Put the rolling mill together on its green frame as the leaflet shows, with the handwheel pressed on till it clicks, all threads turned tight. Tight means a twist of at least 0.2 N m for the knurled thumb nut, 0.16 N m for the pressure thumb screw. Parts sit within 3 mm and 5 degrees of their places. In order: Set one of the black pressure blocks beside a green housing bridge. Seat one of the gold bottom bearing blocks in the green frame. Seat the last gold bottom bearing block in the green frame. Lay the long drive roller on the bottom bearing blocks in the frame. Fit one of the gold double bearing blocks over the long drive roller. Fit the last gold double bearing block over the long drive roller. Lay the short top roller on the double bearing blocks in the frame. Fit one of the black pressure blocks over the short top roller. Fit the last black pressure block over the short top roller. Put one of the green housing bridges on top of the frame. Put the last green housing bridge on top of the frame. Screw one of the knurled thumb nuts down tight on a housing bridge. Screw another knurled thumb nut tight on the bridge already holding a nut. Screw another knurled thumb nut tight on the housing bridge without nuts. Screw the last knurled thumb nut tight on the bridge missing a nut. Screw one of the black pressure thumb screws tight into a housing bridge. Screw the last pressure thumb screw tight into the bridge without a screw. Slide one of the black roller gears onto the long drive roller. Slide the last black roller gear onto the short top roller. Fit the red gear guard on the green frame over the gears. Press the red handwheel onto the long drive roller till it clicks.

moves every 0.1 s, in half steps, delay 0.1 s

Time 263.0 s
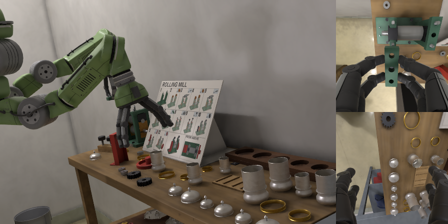C510 R475564550520598495585485551126t518426647i518574647m482574647r482426647e396538571 L435553726498600500550501413017t518515646i518483646m482483646r482516645e371512690

L551530525
L543526519501498498500
L527520514
L511520505
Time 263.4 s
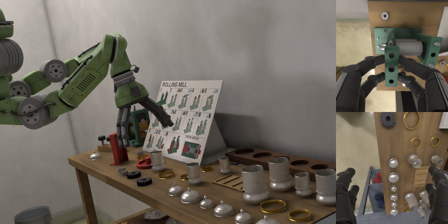C510 R475564550520598494585486551126t518426647i518574647m482574647r482426647e396538571 L444560731497600499550501413017t519515646i518483646m482483646r482516645e380513694

L502520501
L498512499
hold
hold
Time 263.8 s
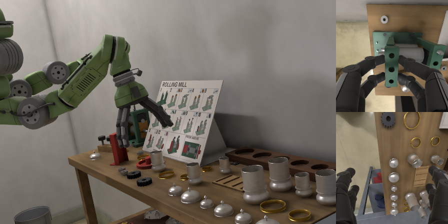C510 R475564550520598495585485551126t518426647i518574647m482574647r482426647e396538571 L446564732498600500550501414017t519515646i518483646m482483646r482516645e381515695

hold
L493498503502500497500
L491498503
L492498502
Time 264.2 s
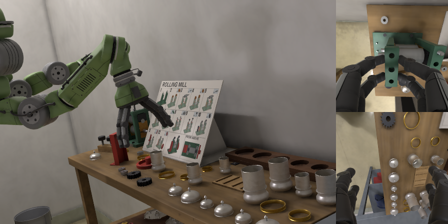C510 R475564550520598495585486551126t518426647i518574647m482574647r482426647e396538571 L446564732499600501550501414017t519515646i518483646m482483646r482516645e380516695

L494496501501500498500
hold
hold
L498504499
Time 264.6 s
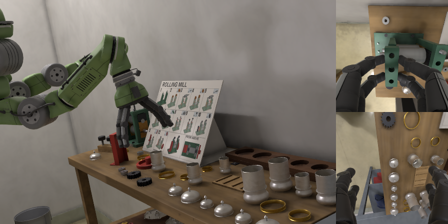C510 R475564550520598495585485551126t518426647i518574647m482574647r482426647e396538571 L445564733500600501550501414017t519515646i518483646m482483646r482516645e379517694

L497508501
L497510501
L497510501
hold
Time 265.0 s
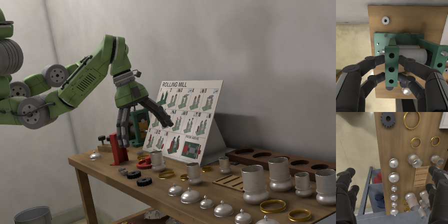C510 R475564550520598495585485551126t518426647i518574647m482574647r482426647e396538571 L446566733500600501550501414017t519515646i518483646m482483646r482516645e379518695

hold
hold
L497510498499500502500
L497520498
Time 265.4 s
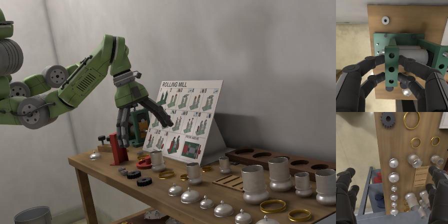C510 R475564550520598495585485551126t518426647i518574647m482574647r482426647e396538571 L446567733500600501550501414017t519515646i518483646m482483646r482516645e379519695

L498522499
L497514501
L496506499
hold
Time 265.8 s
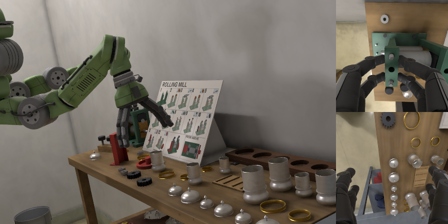C510 R475564550520598495585485551126t518426647i518574647m482574647r482426647e396538571 L446571733499600501550501414017t519515646i518483646m482483646r482516645e380521695

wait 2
L497502501t500475488i500538478m500538478r500464480
Lt500491497i500515495m500514495r500486495
Lt500501500i500500501m500500501r500500501
Lt500501500i500499500m500499500r500501500
Lt500501500i500499500m500499500r500501500
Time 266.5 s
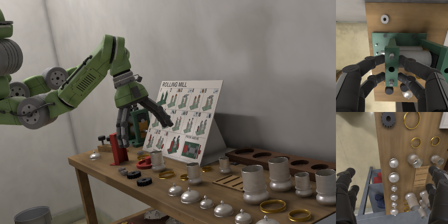C510 R475564550520598495585485551126t518426647i518574647m482574647r482426647e396538571 L446571733499600501550501414019t519517646i518482646m482482646r482517646e379521695

L497500501t500501499i500499499m500499499r500501499
L497480501t500504500i500496500m500496500r500504500
L498458499t500503500i500497500m500497500r500503500
L501450488t500503500r500503500
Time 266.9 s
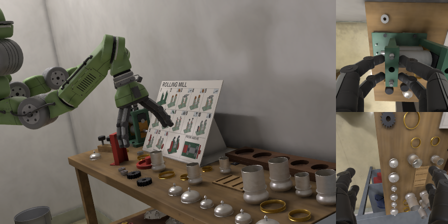C510 R475564550520598494585486551126t518426647i518574647m482574647r482426647e396538571 L446570733499600501550501414025t519520646i518479646m482480646r482520646e380520695

L507458476t500502500m500499500
L516470458500498500500m500499500
L526482440
L526492438r500501500
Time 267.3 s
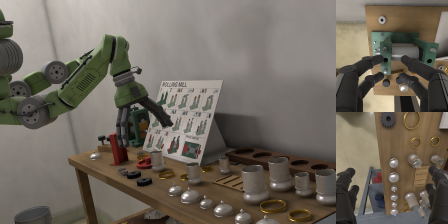C510 R475564550520598494585485551126t518426647i518574647m482574647r482426647e396538571 L448561728499600501551501414030t519523646i518477646m482477646r482523646e381514692

L523492448499502502500
L517490471498512503500e522488493
Re503500499 L511490488495524504500e527496504
L507498476494530505500
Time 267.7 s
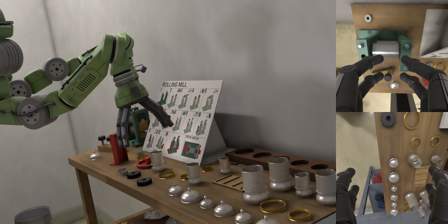C510 R475564549520598495585485551126t518426647i518574647m482574647r482426647e396538571 L453559717498600501548502412030t519523646i518477646m482477646r482523646e384511688

L505508450494532508500
L503516425497528508500
L502522412499522504500
L497526418499516502500
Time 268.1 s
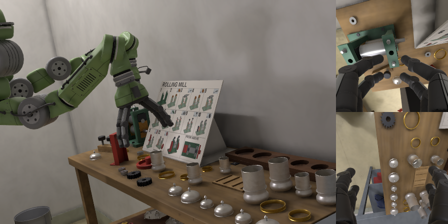C510 R475564550520598494585486551126t518426647i518574647m482574647r482426647e396538571 L455561707492600498527500404030t519523646i518477646m482477646r482523646e387511684

L496532432499510502500
L493548435499506502500
L491564431499506502500
L488574429
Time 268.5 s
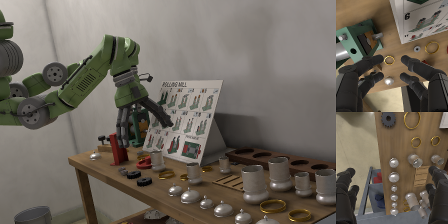C510 R475564549520598495585485551126t518426647i518574647m482574647r482426647e396538571 L455569691491600499519501402030t519523646i518477646m482477646r482523646e385517676

L488578429497502501500
L488578429497502501500
L487576433
L490562447500502500500
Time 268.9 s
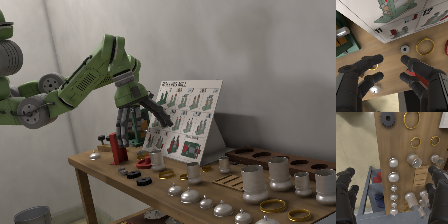C510 R475564550520598495585485551126t518426647i518574647m482574647r482426647e396538571 L453585675490599498516500401030t519523646i518477646m482477646r482523646e382527668

L493544461
L495522479
hold
L497500501
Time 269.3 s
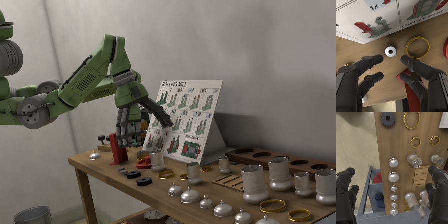C510 R475564550520598495585485551126t518426647i518574647m482574647r482426647e396538571 L452596666489599499515500401030t519523646i518477646m482477646r482523646e381532664

hold
L497500501e502492501
L495512504
L493526507
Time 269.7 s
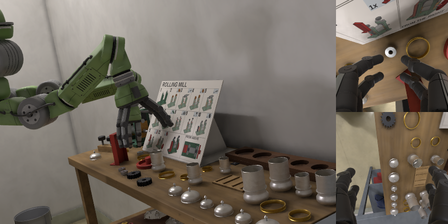C510 R475564550520598495585485551126t518426647i518574647m482574647r482426647e396538571 L452596666489599499515500401030t519523646i518477646m482477646r482523646e381532664

L494536505
L498532503
L497528501
L497520501t500499500i500502500m500502500r500498500
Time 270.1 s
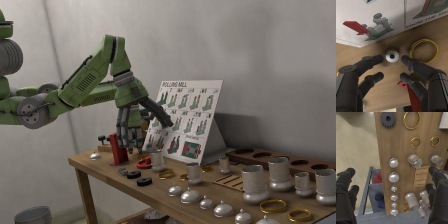C510 R475564550520598495585485551126t518426647i518574647m482574647r482426647e396537571 L451603667489599498515500401030t519523646i518477646m482477646r482523646e381534665

L497508501t500496500i500504500m500504500r500496500
Lm500504500
L496500499t500496500i500504500m500504500r500496500
Lt500496500i500504500m500504500r500496500
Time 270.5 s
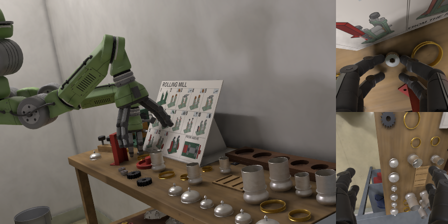C510 R475564550520598495585485551126t518426647i518574647m482574647r482426647e396537571 L451606667489599499515500401024t519520646i518480646m482480646r482521646e381535665

Lt500501500i500499500m500504500r500496500
Lm500504500r500496500
Lt500502500m500504500r500496500
Lm500504500r500496500
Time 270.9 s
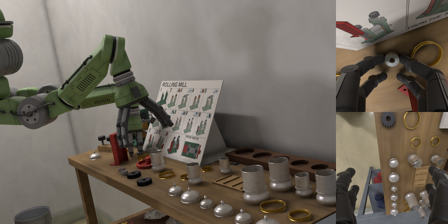C510 R475564550520598495585485551126t518426647i518574647m482574647r482426647e396537571 L451606667490599499515500401024t519520646i518480646m482484646r482516646e381536665

Lm500505500r500496500
Lm500505500r500496500
Lm500505500r500496500
Lm500505500r500496500
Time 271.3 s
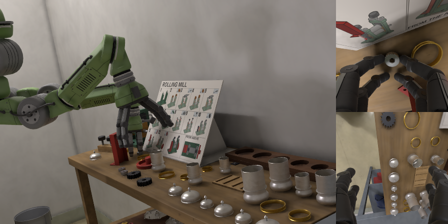C510 R475564550520598495585485551126t518426647i518574647m482574647r482426647e396537571 L451606667490599499515500401025t519520646i518480646m482489646r482512646e381536665

Lm500505500r500496500
Lr500496500
Lm500501500r500499500
Lt500486495i500519493m500519489r500481490
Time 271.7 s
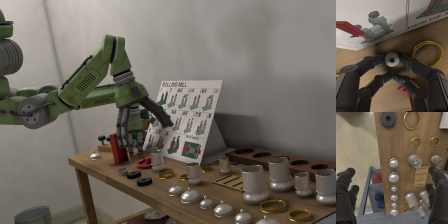C510 R475564550520598495585485551126t518426647i518574647m482574647r482426647e396537571 L451606667490599499515500401025t519520646i518480646m482494647r482508647e381536665

Lt500474488i500537481m500536475r500465476
Lt500466480i500546469m500544461r500456463
Lt500472485i500538477m500538471r500463472
L499496502t500479490i500530485m500530479r500470480
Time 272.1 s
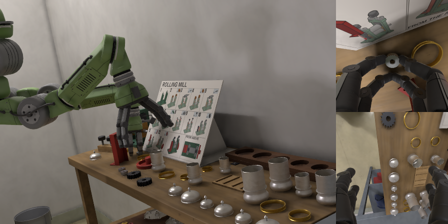C510 R475564550520598495585485551126t518426647i518574647m482574647r482426647e396537571 L451606667489599499515500401000t519506641i518498639m482499644r482504644e381536665

L497488501t500495499i500508498m500524486r500475486
L497480501t500491496i500513494m500528482r500470482
L497468501t500506505i500492507m500498502r500500502
L497458501t500504504i500493506m500498502r500499501
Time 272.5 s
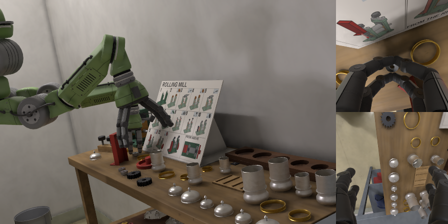C510 R475564550520598495585485551126t518426647i518574647m482574647r482426647e396537571 L451603667489599498515500401000t519508643i518498640m482498645r482505646e380535665

L497458501t500502503i500495505
L497462501t500497501i500501502
L499478502t500496500i500503501
L499492502t500495500i500504500
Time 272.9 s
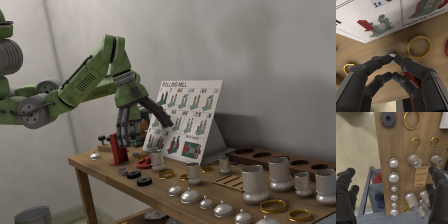C510 R475564550520598495585485551126t518426647i518574647m482574647r482426647e396537571 L451595667490599499515500401001t519510647i518493646m482494647r482507648e380531665

L497498501t500497499i500504498m500506497r500493497
Lt500484491i500524486m500525485r500473485
Lt500483490i500525485m500527484r500472484
L494498498500488500500t500490494i500517490m500518489r500480489
L491500496501472498500t500506499i500497498m500498497r500501497
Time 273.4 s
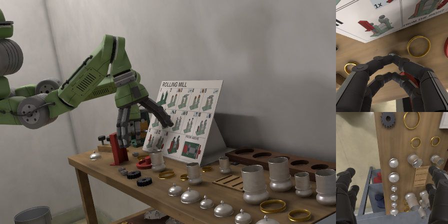C510 R475564550520598495585485551126t518426647i518574647m482574647r482426647e396537571 L451595667489599499515500401000t519506646i518496646m482495646r482506647e380530665

L486502493501454498500t500519501i500480501m500480500r500519500e486512500
L481504489498442499500t500520501i500476502m500477501r500522500e483514500
L482504490498446499500i500481502m500481502e483508500
L487502491500456500500t500505500e488504499
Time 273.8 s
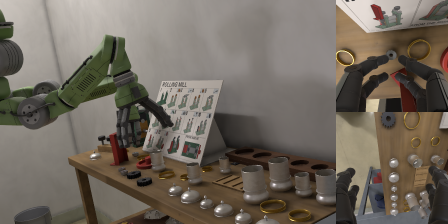C510 R475564550520598495585486551126t518426647i518574647m482574647r482426647e396538571 L449595665491600496545500411025t519522646i518481646m482481646r482519646e377532665

L492502494499474502500m500497500r500503500e496502499
L496500499e500500500
L497500501500498500500m500501500e502498501
Lm500501500
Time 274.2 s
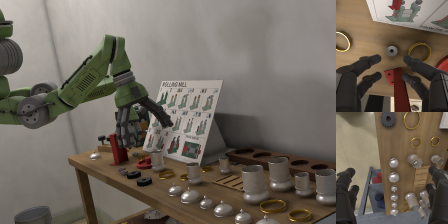C510 R475564550520598495585485551126t518426647i518574647m482574647r482426647e396537571 L447596664492599493563500422038t519527646i518473647m482472647r482527646e375532665

L497498501t500499500i500501500r500499500
hold
L496510502
L496526502
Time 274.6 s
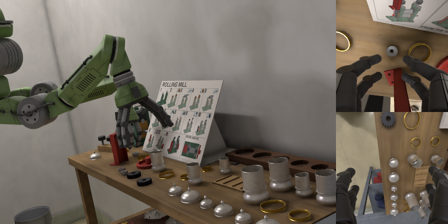C510 R475564550520598495585485551126t518426647i518574647m482574647r482426647e396537571 L447596664492599493563500422037t519526646i518473647m482473647r482527646e375532665

L496534502
L499532502
L499528502
L497522501t500499500i500502500m500502500r500499500
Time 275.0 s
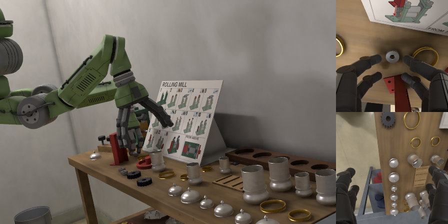C510 R475564550520598495585485551126t518426647i518574647m482574647r482426647e396537571 L447603664492599493563500422037t519526646i518474647m482473647r482526646e375535665

L497510501t500496500i500505500m500505500r500496500
L497502501500502500500i500505500r500496500
L497500501t500496500i500505500m500505500r500496500
Lt500496500i500505500m500505500r500496500
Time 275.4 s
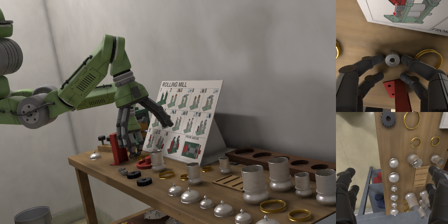C510 R475564550520598495585485551126t518426647i518574647m482574647r482426647e396537571 L447605664491599494562500422029t519523646i518478647m482477647r482523646e375536665

Lt500496500i500505500m500505500r500496500
Lt500496500i500505500m500505500r500496500
Lt500496500i500505500m500505500r500496500
Lt500501500i500501500m500505500r500496500
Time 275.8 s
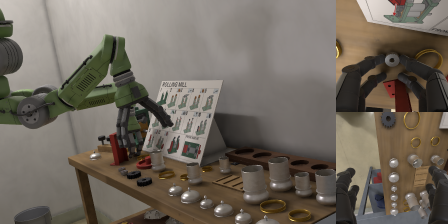C510 R475564550520598495585485551126t518426647i518574647m482574647r482426647e396537571 L447605664492599494562500422021t519519646i518481647m482483647r482519646e375536665

Lm500505500r500496500
Lm500505500r500496500
Lm500505500r500496500
Lm500505500r500496500
